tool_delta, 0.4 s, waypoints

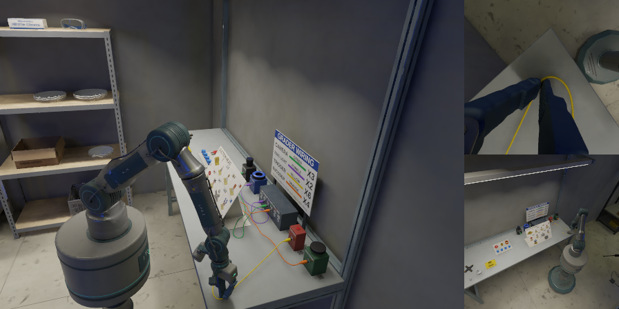R 1 944 767, 11 99 -8, -79 13 60, 4. Base. Camera 957, 1 43 90, 100 -3 0

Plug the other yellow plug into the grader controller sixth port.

R497498498500501500503
